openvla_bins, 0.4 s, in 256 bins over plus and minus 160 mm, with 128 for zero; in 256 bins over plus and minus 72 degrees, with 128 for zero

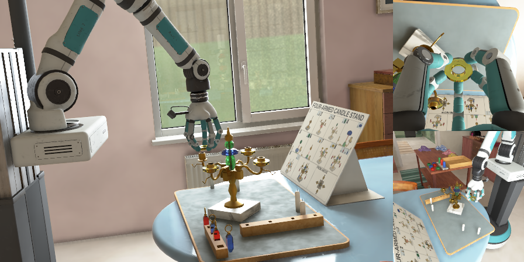R 25 48 1640, 10 98 17, 67 -19 72, 43, tips 0 -29 146, 28 -9 146, 17 24 146, -17 24 146, -28 -9 146. Base. Camera 543, -9 -98 -17

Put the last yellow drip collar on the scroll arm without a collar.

120 126 86 127 127 126 46 128 128 128 128 128 128 128 128 128 128 128 128 128 128 128 128 128 128
